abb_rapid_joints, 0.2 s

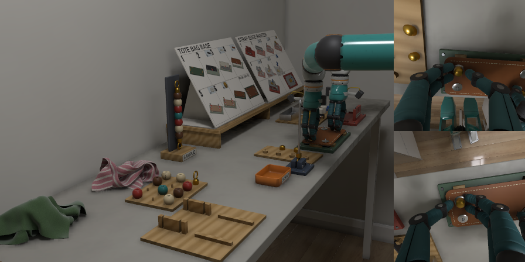R joints 69 62 -57 123 78 -92 -1, 386 -183 44, 0 1 -100, 26 96 1, 21, tips 0 -20 145, 12 19 146, -12 19 147. L joints 103 26 -86 85 -88 77 -19, 456 -48 44, -1 -1 -100, -16 -99 1, 21, tips 0 20 145, 12 -18 147, -12 -18 147. Torso joints 456. Base. Camera 273 1489 484, 34 -90 -27, -94 -35 -3
T_ROB_R: MoveAbsJ [69.4,62.4,-56.7,123.3,78.3,-91.8,-1.3], vmax, fine, tool0;
T_ROB_R: g_MoveTo 21.3;
T_ROB_R: Set_thumb [0.0,-19.8,145.3];
T_ROB_R: Set_index [11.5,18.6,146.1];
T_ROB_R: Set_middle [-11.5,18.6,146.5];
T_ROB_L: MoveAbsJ [102.9,26.2,-85.7,84.7,-88.4,77.3,-19.5], vmax, fine, tool0;
T_ROB_L: g_MoveTo 20.9;
T_ROB_L: Set_thumb [0.0,19.6,145.2];
T_ROB_L: Set_index [11.5,-18.4,146.5];
T_ROB_L: Set_middle [-11.5,-18.2,146.7];
Set_torso [455.6];
Set_base [0.0,0.0,0.0];

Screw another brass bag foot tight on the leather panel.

T_ROB_R: MoveAbsJ [70.8,62.9,-58.5,122.9,79.0,-90.8,-31.2], vmax, fine, tool0;
T_ROB_R: g_MoveTo 21.6;
T_ROB_R: Set_thumb [0.0,-19.5,144.8];
T_ROB_R: Set_index [11.5,18.8,146.0];
T_ROB_R: Set_middle [-11.5,18.4,146.5];
T_ROB_L: MoveAbsJ [103.0,26.2,-85.7,84.7,-88.6,77.1,10.5], vmax, fine, tool0;
T_ROB_L: g_MoveTo 21.9;
T_ROB_L: Set_thumb [0.0,20.0,145.4];
T_ROB_L: Set_index [11.5,-18.8,146.6];
T_ROB_L: Set_middle [-11.5,-19.1,146.7];
Set_base [0.1,0.2,0.0];
